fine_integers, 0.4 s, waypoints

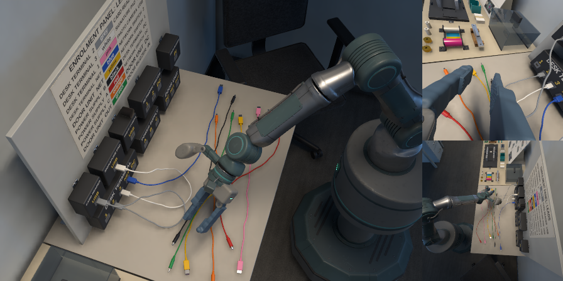R 447 593 128, 25 73 -64, 95 -31 1, 40. Base. Camera 117 1003 1254, 30 -48 -82, -86 -52 -1
44670,59301,12756,-19968,-14519,-9473,3968,0,0,0

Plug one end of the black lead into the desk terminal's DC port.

43766,61740,12067,-16048,-16050,-8934,3967,21,8,-5
